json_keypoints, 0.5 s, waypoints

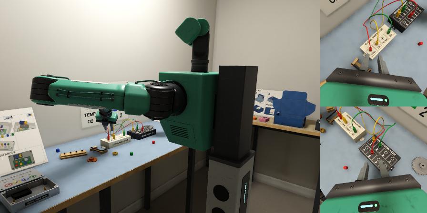R 577 -298 133, 40 45 -80, 81 -58 8, 31. L 594 63 131, 38 -44 -81, -81 -58 -7, 26. Base. Camera -435 855 504, 62 -76 -18, -77 -64 3
{"right": {"points": [528.2, -352.8, 228.1, 556.0, -283.8, 130.6, 597.2, -313.0, 134.8]}, "left": {"points": [548.2, 115.0, 228.3, 575.9, 49.2, 129.2, 612.8, 75.9, 132.3]}, "base": [0.0, 0.0, 0.000]}

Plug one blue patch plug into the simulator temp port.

{"right": {"points": [496.9, -394.4, 284.9, 500.5, -384.5, 162.7, 548.1, -398.1, 173.6]}, "left": {"points": [514.5, 39.0, 280.9, 513.7, 30.9, 159.0, 555.8, 47.2, 166.3]}, "base": [0.1, 0.0, 0.000]}
